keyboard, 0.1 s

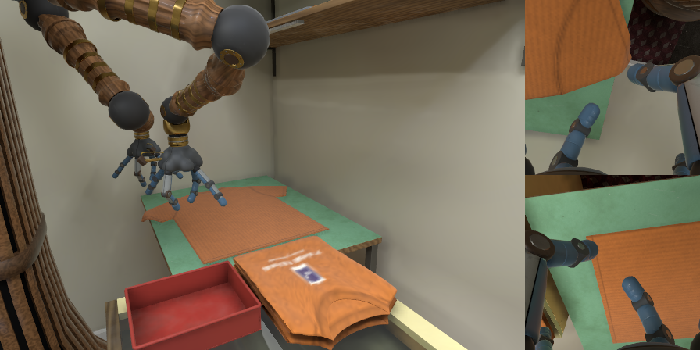R -255 362 975, 0 100 0, 43 0 90, 47, tips 0 -36 178, 144 0 159, 0 31 177, -144 0 159. L -500 398 1349, 0 100 0, -12 0 -99, 54, tips 0 37 179, 146 0 158, 0 -37 179, -146 0 157. Base. Camera 1377, -1 28 96, 100 3 0

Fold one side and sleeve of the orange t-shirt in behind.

R> d3 f3 q4 z7 middle 0 3 1 L> q2
